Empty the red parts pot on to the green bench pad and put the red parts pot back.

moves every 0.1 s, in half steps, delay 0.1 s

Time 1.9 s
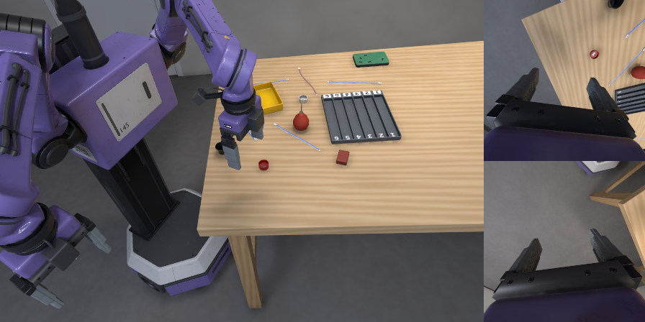C548 R415623306500600500551500586094e392559387 L485633378500600500551500586094e451572457

B503499492
R502498504 L501498506
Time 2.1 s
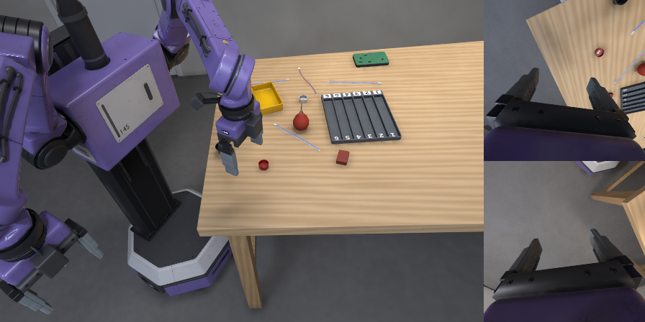C548 R413623305500600500553500585094e392559386 L484633376500600500553500585094e453572454

hold
hold
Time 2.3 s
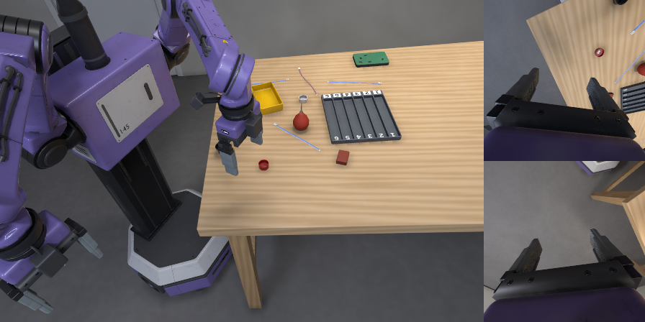C548 R413623305500600500553500585094e392559386 L484633376500600500553500585094e453572454

hold
B500500500
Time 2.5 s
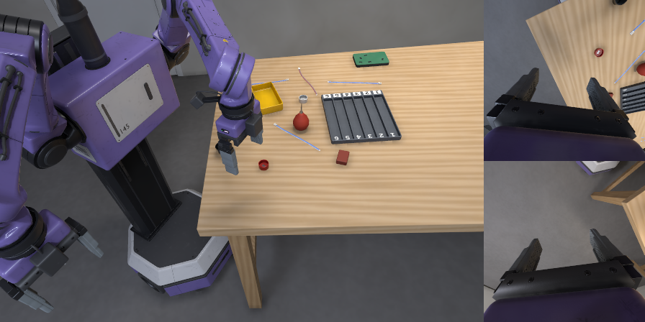C548 R413623305500600500553500585094e392559386 L484633376500600500553500585094e453571454

Le514504505
Le535510513
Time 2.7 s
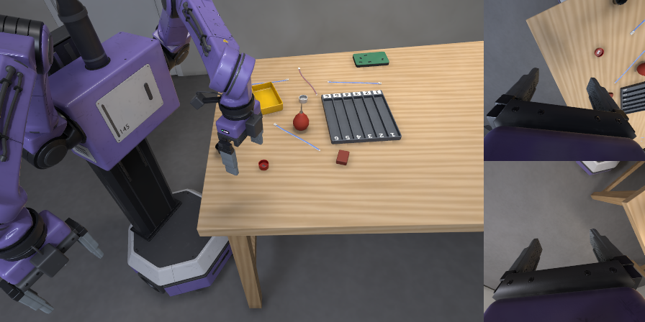C548 R413623305500600500553500585094e392559386 L484633376500600500553500585094e453571454

Le555518520
Le565526522
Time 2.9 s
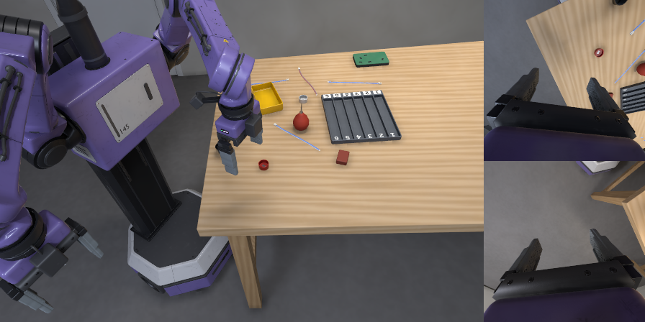C548 R413623305500600500553500585094e392559386 L484633376500600500553500585094e455572455

Le566534521
L500500500e566542518
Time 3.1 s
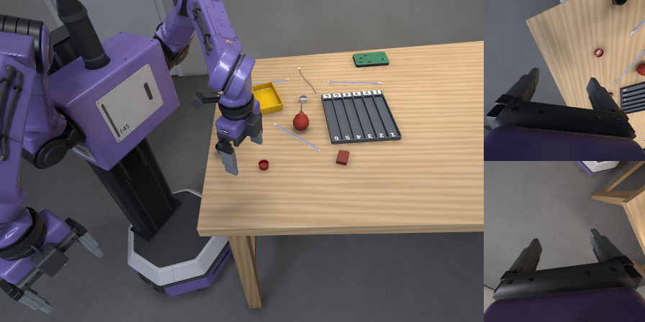C548 R413623305500600500553500585094e392559386 L484633376500600500553500585094e460574456

Le564548514
Le561552511
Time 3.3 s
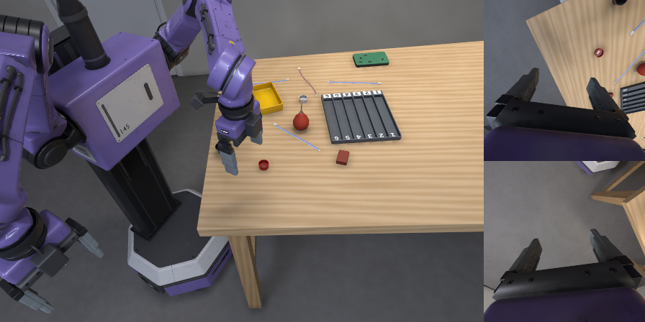C548 R413623305500600500553500585094e392559386 L484633376500600500553500585094e465577458

L502502504500498497471e551544514
L501510516497492490500e537520527
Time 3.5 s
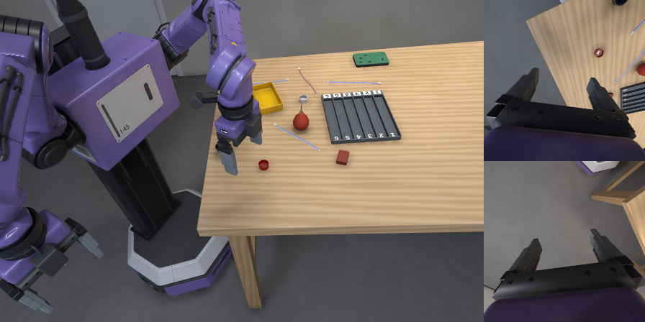C548 R413623305500600500553500585094e392559386 L484633376500600500553500585094e470581459

L499524532495484479500e525492545
L496538551494476467500e512468563
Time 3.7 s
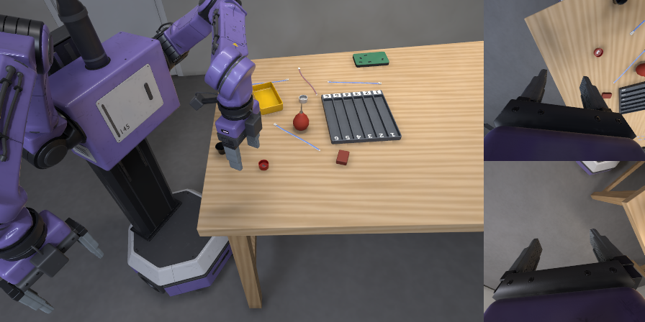C548 R413623305500600500553500585094e392559386 L484633377501600500552500585065e473583460

L495550565491468457500
L495558575492462450500
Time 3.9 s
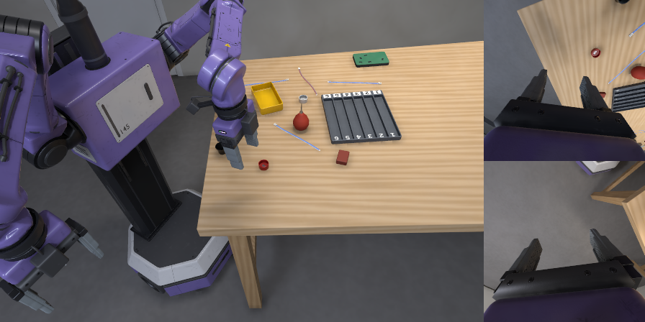C548 R413623305500600500553500585094e392559386 L484637381512599498545496589065e475581465

L497562576490458446500
L500564576489456443500e448442522
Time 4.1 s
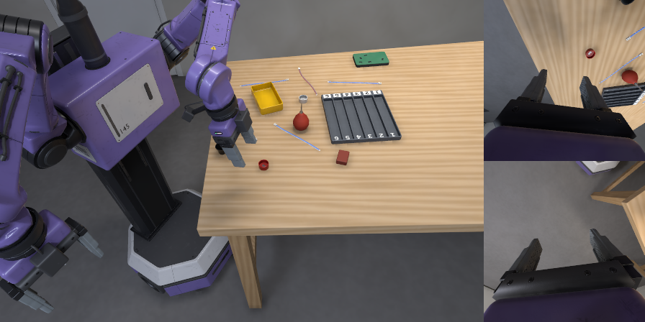C548 R413623305500600500553500585094e392559386 L484642387526596498534493594065e474577470

L504564574490456441500e437448499
L507564569490456441500e425456471
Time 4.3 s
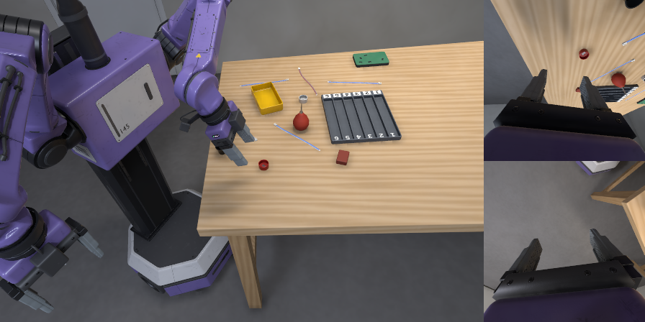C548 R413623305500600500553500585094e392559386 L484647393542591499521491597065e470572473

L513564564490454441500e414466445
L519564556489454440500e410484423
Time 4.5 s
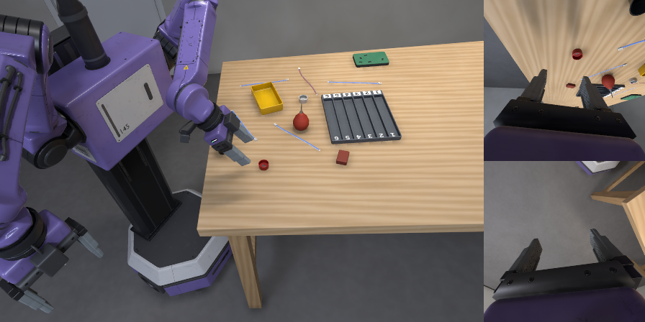C548 R413623305500600500553500585094e392559386 L484652398556583503508491599065e465568472

L522560545491458444500e424504414
L523552534491466454500
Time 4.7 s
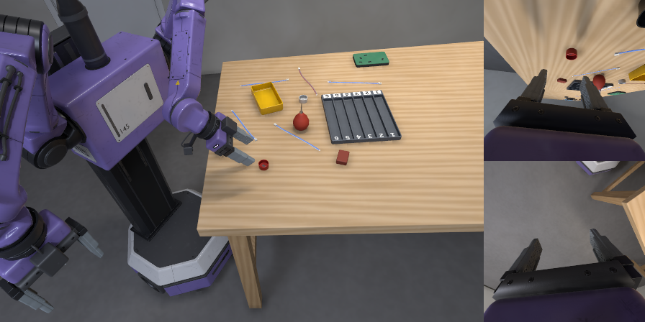C548 R413623305500600500553500585094e392559386 L486657403567573508494494600065e458566466

L519540521493476468500
L513528512
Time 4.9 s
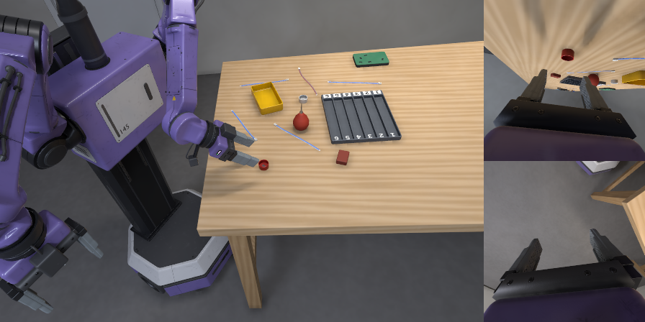C548 R413623305500600500553500585094e392559386 L488661405575565514484498599065e453567459

L508516506499494492500
L503508502
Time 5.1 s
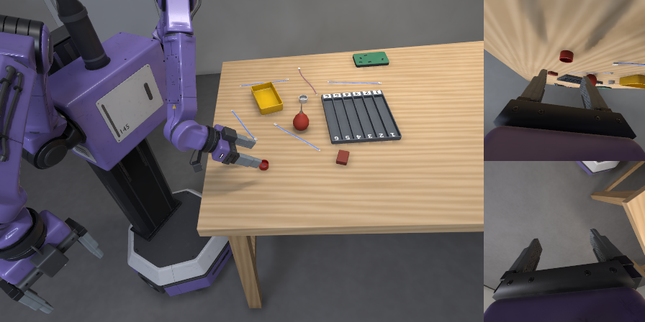C548 R413623305500600500553500585094e392559386 L489664406578561516481500598065e450569455

hold
hold
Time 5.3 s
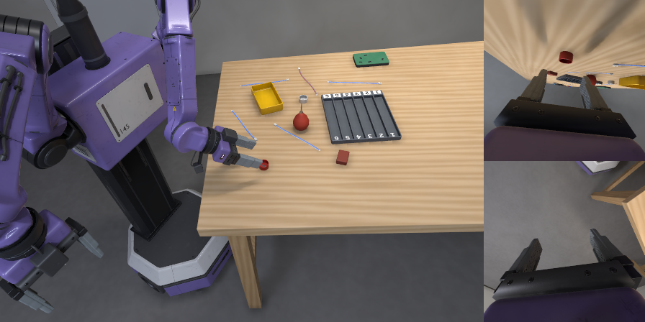C548 R413623305500600500553500585094e392559386 L489664406578560516480500598065e449569454

hold
L509514501
L519528504500500500487
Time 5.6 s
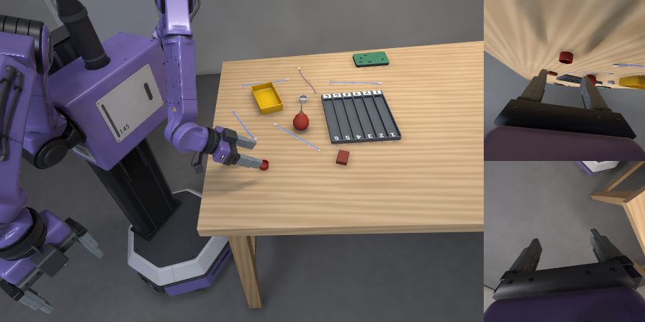C548 R413623305500600500553500585094e392559386 L489664406578560516480500598065e449569454

L529544504e522524484
L534550504500500500483e524530480
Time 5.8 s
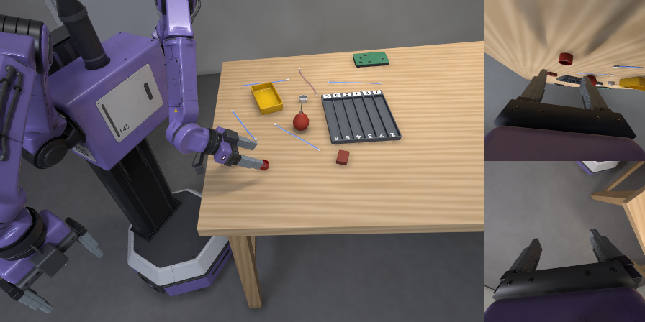C548 R413623305500600500553500585094e392559386 L490665406578560516480500598065e450570453

L528548505e521528481
L519538504e514522483
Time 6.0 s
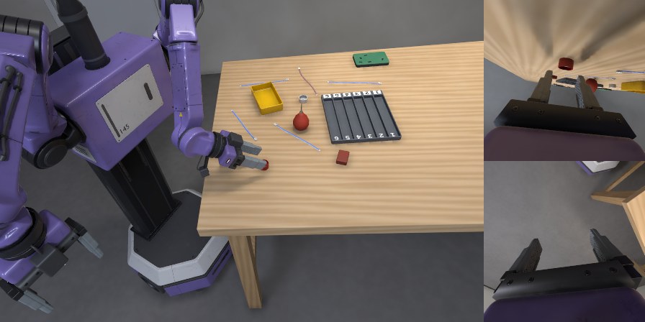C548 R413623305500600500553500585094e392559386 L492669407578560516480500598046e452572452

L510522503
L504512501
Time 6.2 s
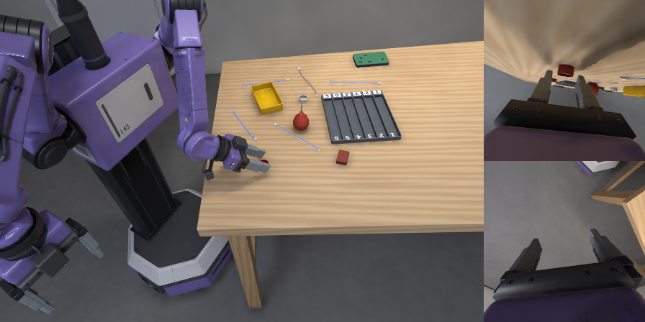C548 R413623305500600500553500585094e392559386 L495673407578560516480500598046e453574450

hold
L500502500500500500480
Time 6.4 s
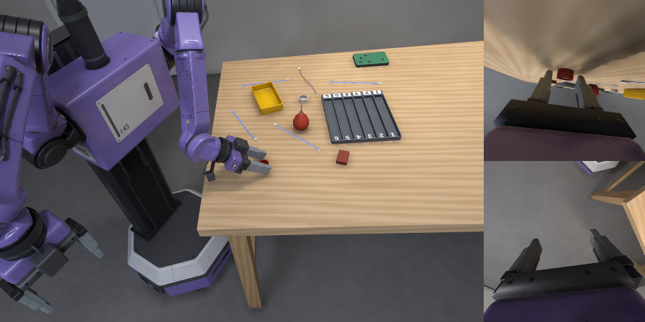C548 R413623305500600500553500585094e392559386 L495675407578560516480500598046e453575450

L500500500
hold
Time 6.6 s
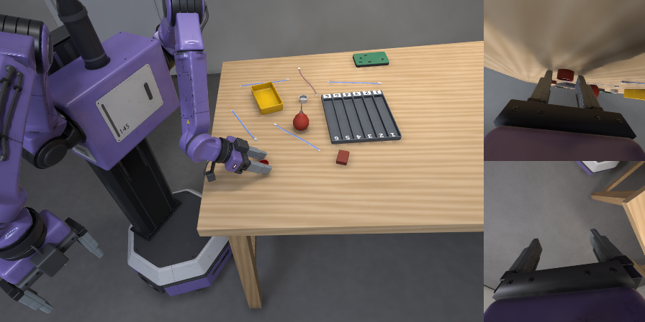C548 R413623305500600500553500585094e392559386 L495675407578560516480500598037e454575450

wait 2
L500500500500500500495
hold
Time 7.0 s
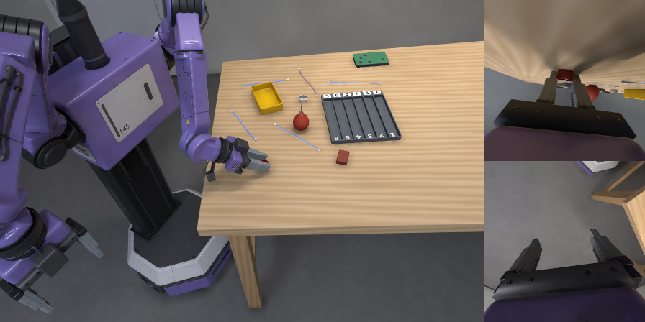C548 R413623305500600500553500585094e392559386 L495675407578560516480500598029e454575450

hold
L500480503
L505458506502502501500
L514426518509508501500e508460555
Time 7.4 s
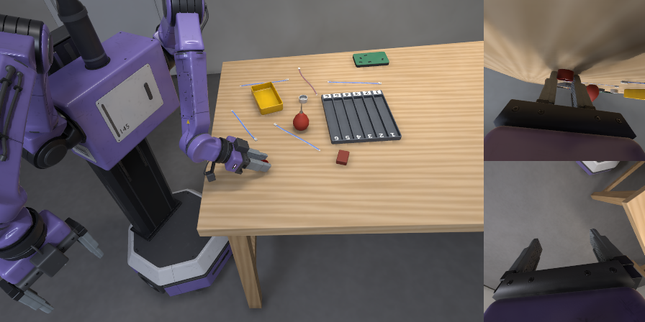C548 R413623305500600500553500585094e392559386 L495675407578560516480500598029e453575450

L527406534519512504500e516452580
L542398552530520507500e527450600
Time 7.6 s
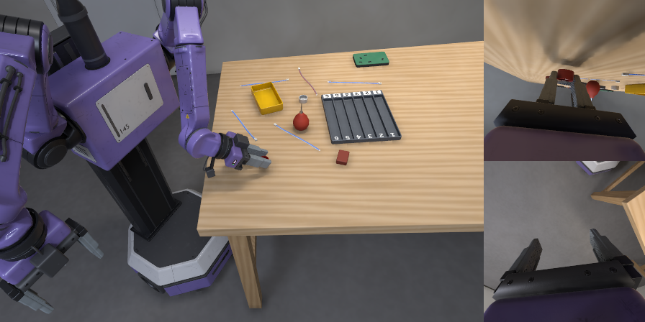C548 R413623305500600500553500585094e392559386 L496670408578560516481498598029e454572453

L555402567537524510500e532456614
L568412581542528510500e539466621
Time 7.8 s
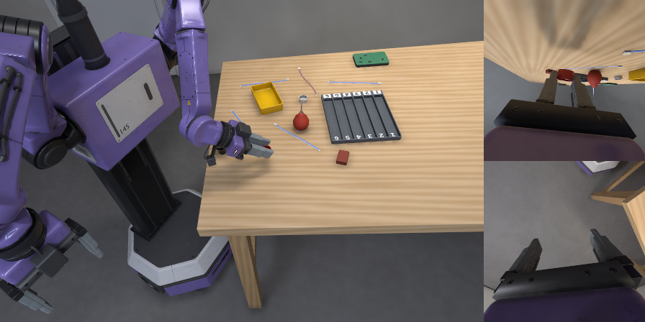C548 R413623305500600500553500585094e392559386 L499662411578561516486491599030e456568461

L574422590543528511500e542478626
L579434596543530511500e543490629
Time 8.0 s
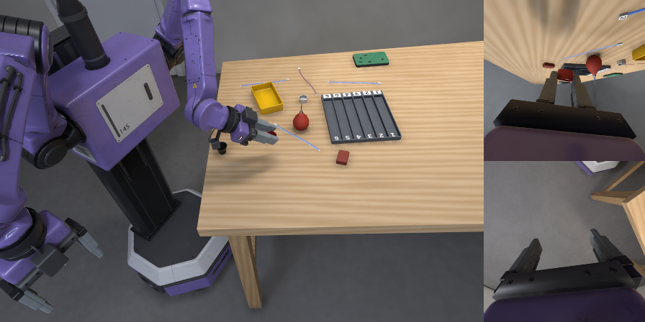C548 R413623305500600500553500585094e392559386 L504654417577561517494480598029e459565471

L581444600544530514500e542500631
L584452602544530514500e537512630
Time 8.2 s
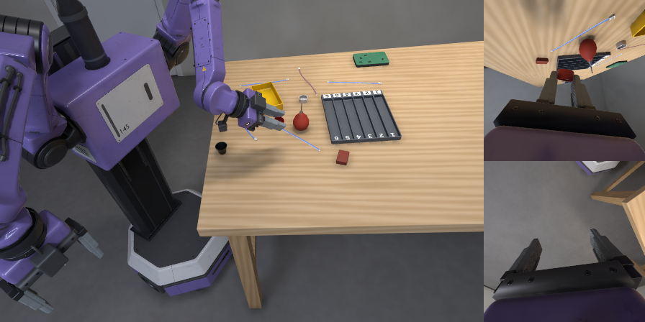C548 R413623305500600500553500585094e392559386 L510648424577562518503469595029e462563481

L586458603544530514500e534522628
L588464604543530516500e530532627
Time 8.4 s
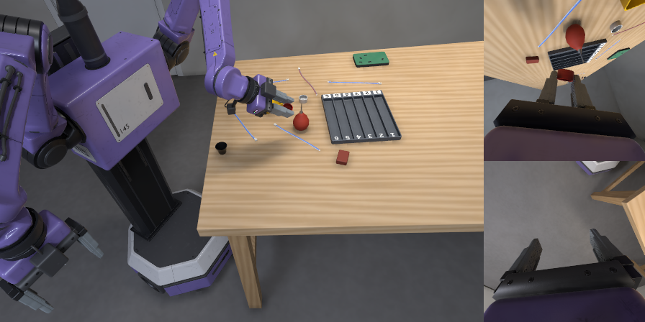C548 R413623305500600500553500585094e392559386 L517644432576562519512458590029e466564492

L586470606543532516500e525540623
L588474607543532516500e521548618
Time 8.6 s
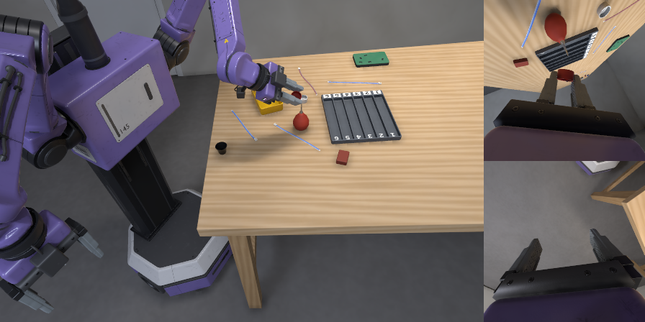C548 R413623305500600500553500585094e392559386 L524641440575563520521449583029e468566502

L588480607542532517500e517554610
L591484607542532517500e515560602
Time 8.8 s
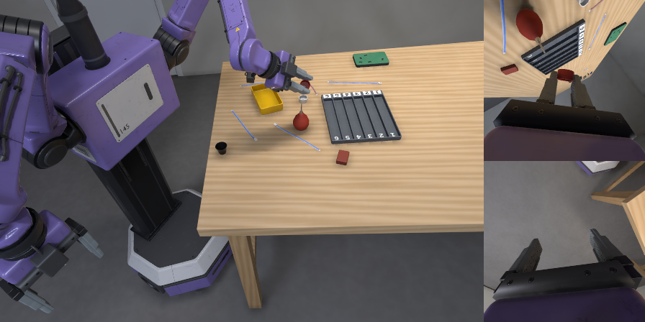C548 R413623305500600500553500585094e392559386 L531639449574564520531441574029e470570512

L591486607542534517500e511564594
L591490607542534517500e508566585
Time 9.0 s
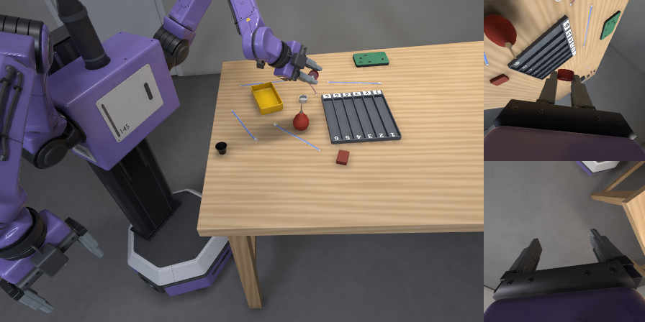C548 R413623305500600500553500585094e392559386 L538637457572566521540435564029e471574521

L591494607542536517500e512578580
L591496607542536520500e518598574
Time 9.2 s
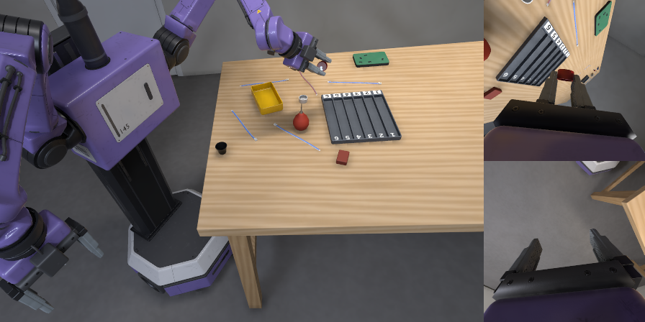C548 R413623305500600500553500585094e392559386 L545636466571567522549431552029e472580528

L591500607542536520500e518600564
L591506610542536520500e513586551
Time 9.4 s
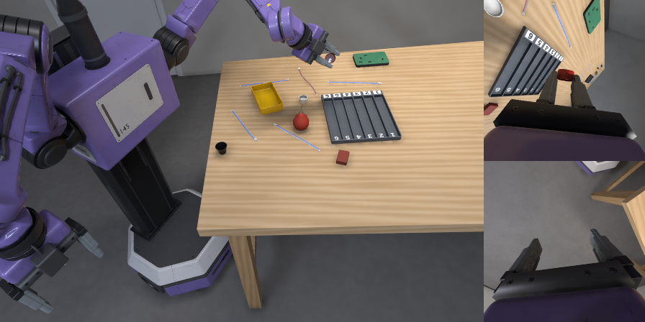C548 R413623305500600500553500585094e392559386 L553636474570568522558428539029e474586534

L591510610542538520500e507564535
L590512608541540522500
